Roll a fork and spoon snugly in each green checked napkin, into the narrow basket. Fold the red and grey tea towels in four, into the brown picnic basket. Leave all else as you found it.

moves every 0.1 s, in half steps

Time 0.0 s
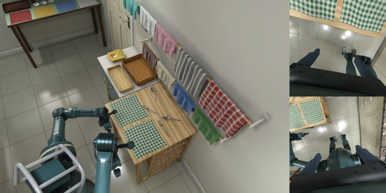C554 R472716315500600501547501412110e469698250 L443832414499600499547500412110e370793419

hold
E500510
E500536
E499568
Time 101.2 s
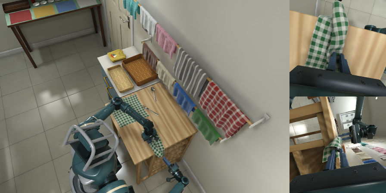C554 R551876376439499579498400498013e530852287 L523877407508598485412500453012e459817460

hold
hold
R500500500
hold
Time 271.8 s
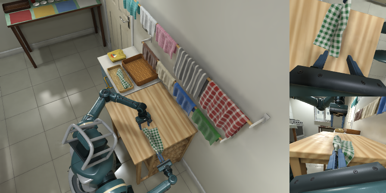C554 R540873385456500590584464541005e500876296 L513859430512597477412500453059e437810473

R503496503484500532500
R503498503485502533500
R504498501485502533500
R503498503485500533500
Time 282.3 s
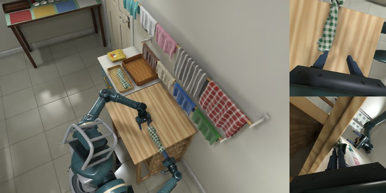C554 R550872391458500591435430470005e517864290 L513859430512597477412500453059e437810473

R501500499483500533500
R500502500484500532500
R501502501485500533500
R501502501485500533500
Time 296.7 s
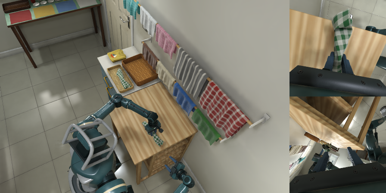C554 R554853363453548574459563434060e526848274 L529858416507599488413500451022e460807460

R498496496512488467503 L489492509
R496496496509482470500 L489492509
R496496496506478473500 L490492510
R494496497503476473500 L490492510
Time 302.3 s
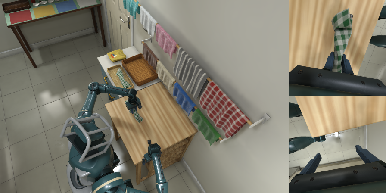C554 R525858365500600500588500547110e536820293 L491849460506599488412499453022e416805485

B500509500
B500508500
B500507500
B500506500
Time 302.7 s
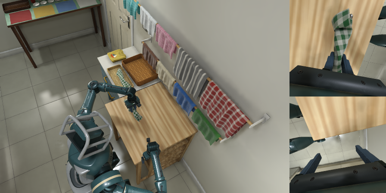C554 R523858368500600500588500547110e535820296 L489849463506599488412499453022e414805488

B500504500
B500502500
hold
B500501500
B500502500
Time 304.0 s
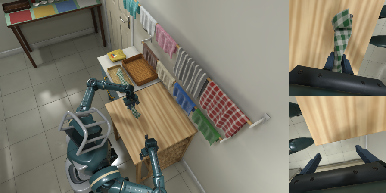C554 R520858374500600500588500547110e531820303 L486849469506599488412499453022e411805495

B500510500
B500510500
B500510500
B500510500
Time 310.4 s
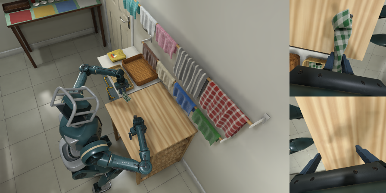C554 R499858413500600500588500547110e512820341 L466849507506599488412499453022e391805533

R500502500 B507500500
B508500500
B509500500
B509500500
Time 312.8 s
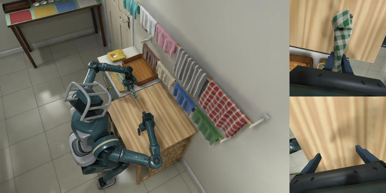C554 R516858422500600500588500547110e528820350 L482849516506599488412499453022e407805542

hold
hold
hold
hold
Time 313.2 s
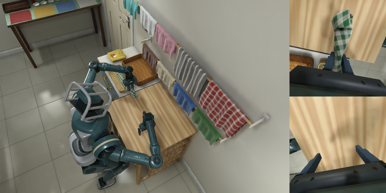C554 R517858422500600500588500547110e528820350 L483849516506599488412499453022e407805542

hold
hold
L495494511
L488488524
L477482542
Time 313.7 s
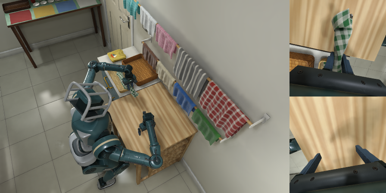C554 R517858422500600500588500547110e528820350 L481848520506599488412499453022e406804542

L469480553
L465480560
L465484563501500499500
L466492562
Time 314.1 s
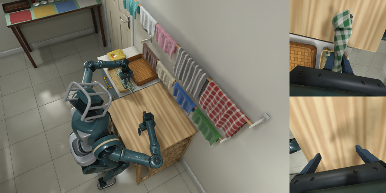C554 R517858422500600500588500547110e528820350 L474844533507599488412500453022e398804543

L466498562
L465500560
L462500563
L461500565
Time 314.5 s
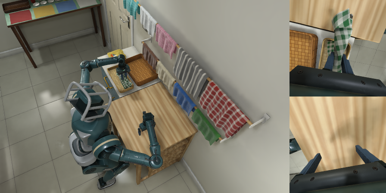C554 R517858422500600500588500547110e528820350 L466844546507599488412500453022e390805542

L462500563
L465500560
L465502557
L463510556
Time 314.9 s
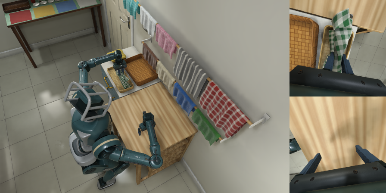C554 R517858422500600500588500547110e528820350 L460844557507599488412500453022e386805541

L462522555
L466534545
L471540533
L478540515
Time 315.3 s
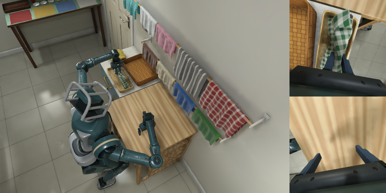C554 R517858422500600500588500547110e528820350 L452852567507599488412500453022e382806541

L484538499
L487540490
L491536489
L493528490
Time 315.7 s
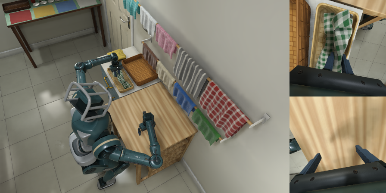C554 R517858422500600500588500547110e528820350 L449860565507599488412500453022e378807540

L494520492
hold
hold
hold
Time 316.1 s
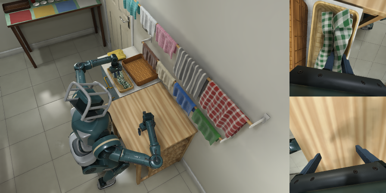C554 R517858422500600500588500547110e528820350 L449861565507599488412500453022e377808539

hold
hold
L501500501
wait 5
L499504499
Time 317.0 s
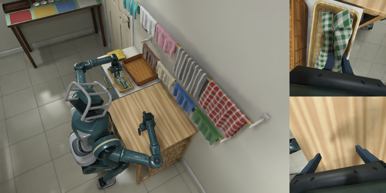C554 R517858422500600500588500547110e528820350 L449862565507599488412500453022e377808539

L497510497
L496518496
L497524494
L497526494
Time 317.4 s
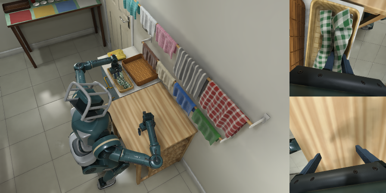C554 R517858422500600500588500547110e528820350 L448865564507599488412500453022e376808539

L497524494
L500524494
L501524496
L501524496
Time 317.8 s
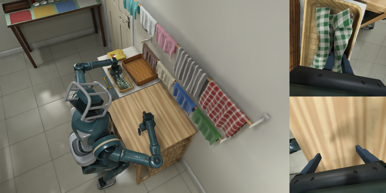C554 R517858422500600500588500547110e528820350 L448870563507599488412500453022e376809539

L501520496
L501516496
L501512499
L501510499
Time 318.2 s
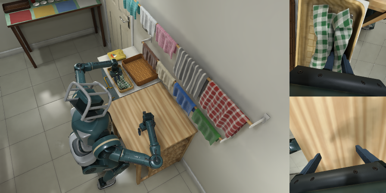C554 R517858422500600500588500547110e528820350 L448874562507599488412500453022e376809539

L500506500e503496503
Le499492501
L500500500
hold
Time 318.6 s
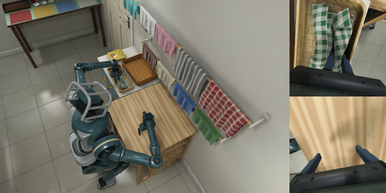C554 R517858422500600500588500547110e528820350 L448875562507599488412500453022e376808539

hold
hold
L500500500
L500502500500502500503
L501502501
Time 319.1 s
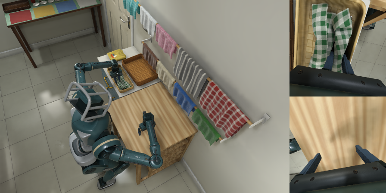C554 R517858422500600500588500547110e528820350 L448876562507599488412500453025e376809539

L501502501500500500504
hold
L503500500500500500503
L504500501
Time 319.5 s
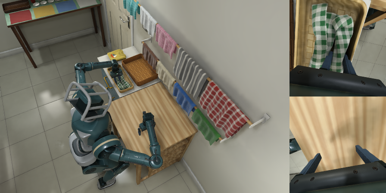C554 R517858422500600500588500547110e528820350 L449876562507599488412500453032e377809539

L503500503500500500503
L501500501
L501498501500500500503
L503498500
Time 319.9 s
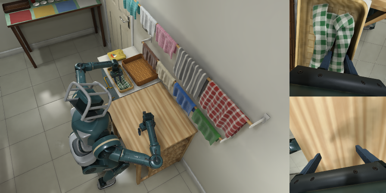C554 R517858422500600500588500547110e528820350 L449875563507599488412500453038e377809539

hold
L501496501
L499490501
L499484501
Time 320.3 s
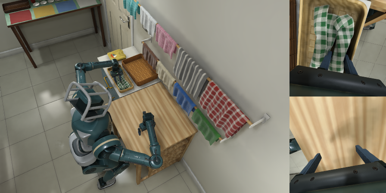C554 R517858422500600500588500547110e528820350 L449874563507599488412500453038e378809540

L499480501
L499478501
L499476501500500500503
L499474501
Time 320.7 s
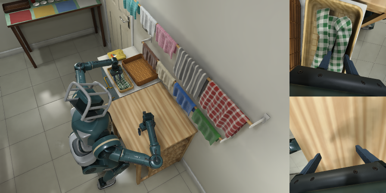C554 R517858422500600500588500547110e528820350 L449869563507599488412500453041e377808539

L500472503
L499470501
L500464500500500500504
L504456496
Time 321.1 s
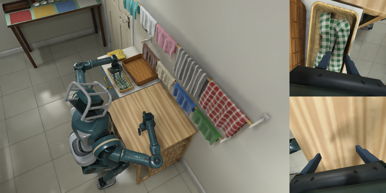C554 R517858422500600500588500547110e528820350 L449863563507599488412500453045e377807539

L510446490
L517436483
L518434478500500500505
L516444480
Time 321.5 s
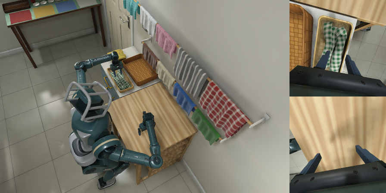C554 R517858422500600500588500547110e528820350 L452849560507599488412501453050e378806540

L512460484
L505480491
hold
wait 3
E497498
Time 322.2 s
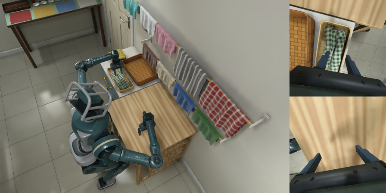C554 R517858422500600500588500547110e528820350 L453845558507599488412500453050e380805540

E482481
E455453
E429425
E417413
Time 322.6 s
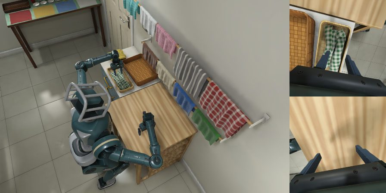C554 R517858422500600500588500547110e528820350 L453845558507599488412500453050e380805540

E427424
E453452
hold
hold
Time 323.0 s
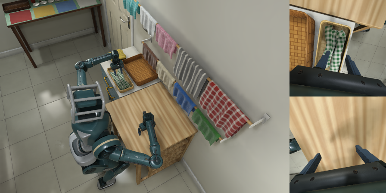C554 R517858422500600500588500547110e528820350 L453845558507599488412500453050e380805540

hold
hold
hold
hold
R507496503507500488500 L511496493508498490504
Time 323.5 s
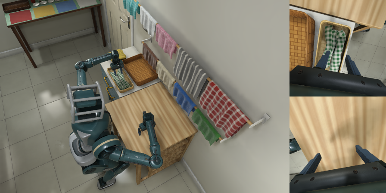C554 R517858422501600500588499547110e528820350 L454845558508599489412501453050e380805540

R518490504514500475496 L523488485518498479508
R526480503515500471500 L533478469522498474500
R533472504515500471500 L545472455522498474504
R540466506515500471500 L555466444521498473500
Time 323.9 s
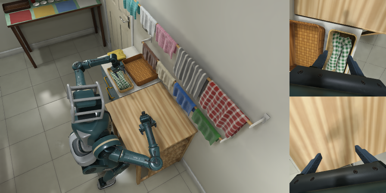C554 R523853423521597511586476545106e528818347 L462840551525597505415525454062e375805539

R544462508516500470496 L560460435521498473504
R548458507516500470500 L564456430522498474500
R548458507516500470500 L567456429522498474504e536486507
R547460507515500471500 L563460434520498475500e541488511
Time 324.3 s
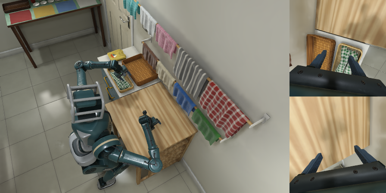C554 R533844425542588522578453541102e528815343 L475831536543588520423548458070e379803540

R543458505516498470497 L560462441521498473500e543492510
R540460506518498468500 L558466447519498471500e544494508
R540462506518500468500 L557466451518500468504
R538462506518500468500 L556468453516500468500
